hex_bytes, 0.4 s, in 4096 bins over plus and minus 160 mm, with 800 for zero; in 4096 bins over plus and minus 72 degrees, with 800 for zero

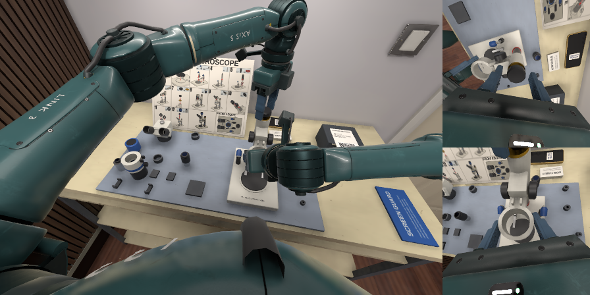R 104 348 303, -6 70 71, 100 0 8, 66. L 124 269 407, 0 100 -1, 64 1 77, 55. Base. Head 10 46. Camera 1344, 0 72 70, 100 0 0

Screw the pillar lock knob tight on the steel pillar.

8008008008008008006687FE8018067FA7F75127F2800800800800800
